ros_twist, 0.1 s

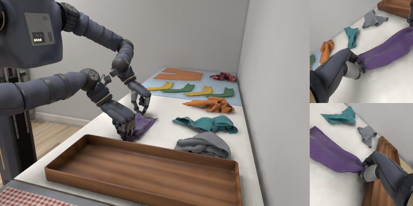R 500 -103 26, 1 5 -100, 100 7 1, 0, tips 16 41 122, 16 56 124, 7 45 63, -10 43 56, -22 42 51. L 481 110 26, 2 -14 -99, -100 0 -2, 0, tips 16 -40 122, 17 -55 123, 6 -45 63, -10 -43 56, -22 -42 51. Base. Camera 781 -744 401, -25 91 -34, 96 28 4

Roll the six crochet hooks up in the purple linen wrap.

right_twist: {linear: {x: -0.002, y: 0.002, z: 0.025}, angular: {x: 0.00, y: 0.00, z: 0.00}}
right_gripper: {position: 0.000}
right_thumb: {thumb_x: 0.000, thumb_y: 0.000, thumb_z: 0.000}
right_index: {index_x: 0.000, index_y: 0.000, index_z: 0.000}
right_middle: {middle_x: 0.000, middle_y: 0.000, middle_z: 0.000}
right_ring: {ring_x: 0.000, ring_y: 0.000, ring_z: 0.000}
right_little: {little_x: 0.000, little_y: 0.000, little_z: 0.000}
left_twist: {linear: {x: 0.004, y: -0.002, z: 0.025}, angular: {x: 0.00, y: 0.00, z: 0.00}}
left_gripper: {position: 0.000}
left_thumb: {thumb_x: 0.000, thumb_y: 0.000, thumb_z: 0.000}
left_index: {index_x: 0.000, index_y: 0.000, index_z: 0.000}
left_middle: {middle_x: 0.000, middle_y: 0.000, middle_z: 0.000}
left_ring: {ring_x: 0.000, ring_y: 0.000, ring_z: 0.000}
left_little: {little_x: 0.000, little_y: 0.000, little_z: 0.000}
cmd_vel: {linear: {x: 0.000, y: 0.000}, angular: {z: 0.00}}
